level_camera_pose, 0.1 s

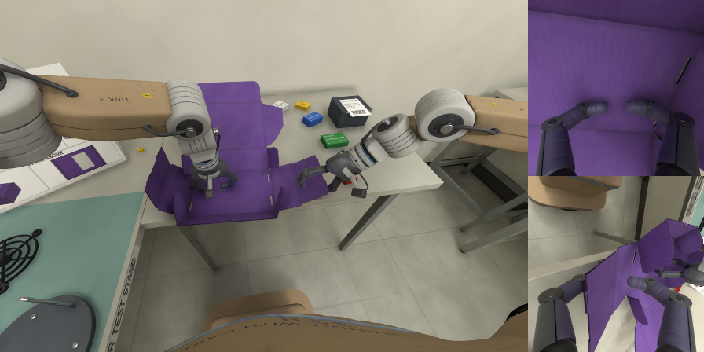R 114 426 303, -64 77 0, -76 -64 -10, 30, tips 0 -24 130, 0 23 131. L -143 475 339, -4 99 16, -97 0 -23, 23, tips 0 21 126, 0 -19 127. Base. Head -9 50. Camera 1273, 0 77 63, 100 0 0
R529607326436577500424436490030t500500500i500500500 L464619335496599516403500477023t500500500i500500500 B500500500 E500500

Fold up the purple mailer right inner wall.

R523605329435576498425435491030t500500499 L464621335497599516403500477028t500501503i500497503 E501500
